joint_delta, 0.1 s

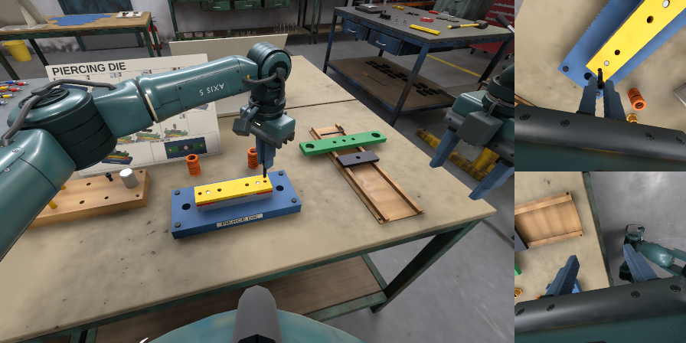R joints 126 70 -114 113 -75 96 -63, 388 -332 212, -1 -1 -100, -97 -26 1, 68. L joints 89 5 -84 67 -93 95 16, 519 -19 134, 0 0 -100, 71 70 0, 12. Torso joints 367. Base. Head 0 43. Camera 112 -1 480, 73 0 -68, 0 -100 0

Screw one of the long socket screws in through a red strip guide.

L497494500490500497498488 B500500500
